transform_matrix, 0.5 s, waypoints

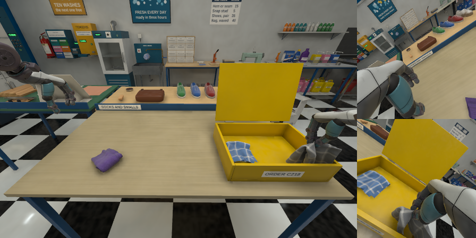R 653 -542 165, 0 -1 -100, 100 1 0, 0, tips 21 49 154, 34 64 154, 9 65 156. L 800 521 253, 0 0 -100, -100 1 0, 60, tips 21 -18 153, 34 -98 154, 9 -98 154. Base. Head 0 32. Camera 246 0 520, 85 0 -52, 0 -100 0
right matrix: -0.010 1.000 -0.002 0.653 1.000 0.010 -0.009 -0.542 -0.009 -0.002 -1.000 0.165; gripper: 0.000; thumb: 0.021 0.049 0.154; index: 0.034 0.064 0.154; middle: 0.009 0.065 0.156
left matrix: -0.006 -1.000 -0.004 0.800 -1.000 0.006 -0.005 0.521 0.005 0.004 -1.000 0.253; gripper: 0.060; thumb: 0.021 -0.018 0.153; index: 0.034 -0.098 0.154; middle: 0.009 -0.098 0.154
base: 0.000 0.000 0.000
head: -0.001 0.550

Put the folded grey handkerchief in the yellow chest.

right matrix: -0.011 0.994 -0.108 0.740 1.000 0.010 -0.006 -0.541 -0.005 -0.108 -0.994 0.071; thumb: 0.024 0.075 0.144; index: 0.031 0.054 0.150; middle: 0.007 0.050 0.148
left matrix: -0.006 -1.000 -0.005 0.800 -1.000 0.006 -0.004 0.521 0.004 0.005 -1.000 0.254; index: 0.034 -0.099 0.154
head: -0.003 0.550
